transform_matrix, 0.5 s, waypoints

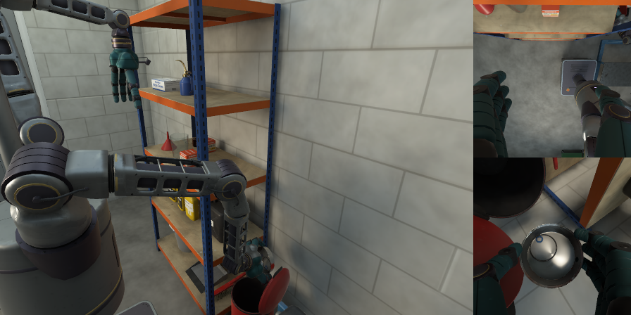R 824 -127 558, 74 29 -61, 14 82 56, 141, tips 0 -86 232, 37 62 235, 0 84 234, -37 72 235. L 417 427 1376, 0 0 -100, 0 -100 0, 202, tips 0 120 232, 37 -117 234, 0 -117 234, -37 -117 234. Camera 72 -907 1576, 56 74 -37, 80 -60 0
right matrix: -0.659 0.144 0.738 0.824 0.502 0.815 0.289 -0.127 -0.561 0.561 -0.609 0.558; gripper: 0.141; thumb: 0.000 -0.086 0.232; index: 0.037 0.062 0.235; middle: 0.000 0.084 0.234; ring: -0.037 0.072 0.235
left matrix: 1.000 0.000 -0.002 0.417 0.000 -1.000 0.000 0.427 -0.002 0.000 -1.000 1.376; gripper: 0.202; thumb: 0.000 0.120 0.232; index: 0.037 -0.117 0.234; middle: 0.000 -0.117 0.234; ring: -0.037 -0.117 0.234

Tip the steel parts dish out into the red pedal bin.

right matrix: -0.535 -0.034 0.844 0.808 0.357 0.897 0.262 -0.122 -0.766 0.441 -0.468 0.553; gripper: 0.126; thumb: 0.000 -0.064 0.232; index: 0.037 0.061 0.235; middle: 0.000 0.066 0.235; ring: -0.037 0.056 0.234
left matrix: 1.000 -0.001 -0.001 0.417 -0.001 -1.000 -0.001 0.427 -0.001 0.001 -1.000 1.376
